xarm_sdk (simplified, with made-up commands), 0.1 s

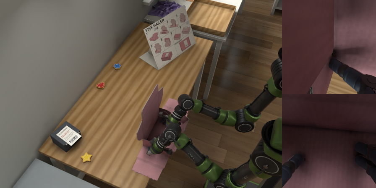R 572 -16 802, 48 4 -88, 17 -98 5, 80, tips 0 -49 145, 12 48 147, -12 48 146. L 583 117 803, 45 -31 -84, 13 95 -28, 0, tips 0 7 144, 12 -7 147, -12 -7 145. Base. Camera 291 892 2156, 27 -61 -75, -91 -41 0
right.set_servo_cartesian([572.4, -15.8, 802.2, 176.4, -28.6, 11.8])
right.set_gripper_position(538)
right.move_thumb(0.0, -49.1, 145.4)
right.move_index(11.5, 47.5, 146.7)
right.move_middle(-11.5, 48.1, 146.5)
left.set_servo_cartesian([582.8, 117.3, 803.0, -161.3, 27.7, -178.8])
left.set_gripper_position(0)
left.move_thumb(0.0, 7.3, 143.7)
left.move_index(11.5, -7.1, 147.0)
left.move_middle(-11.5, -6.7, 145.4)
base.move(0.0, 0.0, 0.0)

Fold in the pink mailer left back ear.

right.set_servo_cartesian([572.3, -16.7, 808.1, 177.8, -27.9, 11.3])
right.set_gripper_position(496)
right.move_thumb(0.0, -46.4, 145.4)
right.move_index(11.5, 47.9, 146.7)
right.move_middle(-11.5, 41.4, 148.3)
left.set_servo_cartesian([581.0, 116.5, 794.5, -161.6, 26.9, -179.0])
left.set_gripper_position(1)
left.move_thumb(0.0, -9.7, 135.6)
left.move_index(11.5, 11.0, 138.1)
left.move_middle(-11.5, 7.8, 138.5)
base.move(-0.1, 0.0, 0.0)
